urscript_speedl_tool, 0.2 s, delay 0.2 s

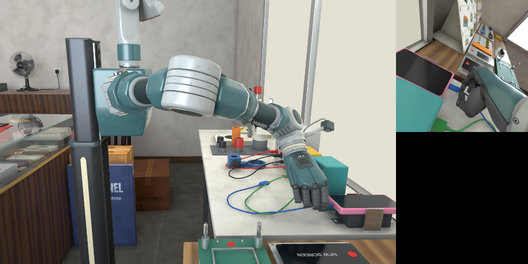R 282 324 607, 21 98 0, 3 0 -100, 0, tips 18 38 106, 19 53 108, 6 43 72, -10 40 64, -21 39 57. Base. Camera 358, 0 22 97, 100 -1 0

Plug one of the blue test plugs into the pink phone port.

speedl(in_tool([0.021, -0.003, 0.000, 0.00, 0.00, 0.00]), a=5)
rq_move(255)
set_thumb([0.000, 0.000, 0.000])
set_index([0.000, 0.000, 0.000])
set_middle([0.000, 0.000, 0.000])
set_ring([0.000, 0.000, 0.000])
set_little([0.000, 0.000, 0.000])
set_base([-0.001, 0.000, 0.00])
